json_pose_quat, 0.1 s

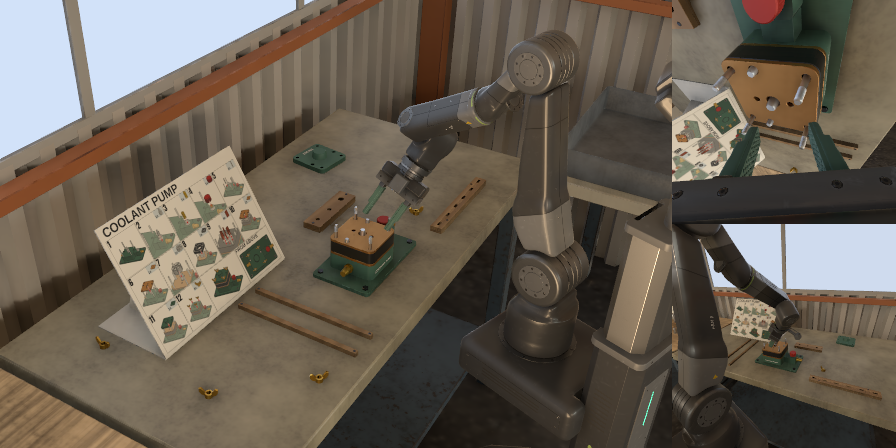R 451 114 142, 17 58 -80, -90 -24 -37, 52. Base. Camera -679 1226 1169, 63 -55 -55, -65 -76 1
{"arm": {"position": [0.451, 0.114, 0.142], "rotation": [0.302, -0.782, 0.535, 0.100], "gripper": 0.052}, "base": [0.000, 0.000, 0.000]}

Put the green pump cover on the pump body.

{"arm": {"position": [0.493, 0.094, 0.162], "rotation": [0.298, -0.736, 0.601, 0.090], "gripper": 0.057}}
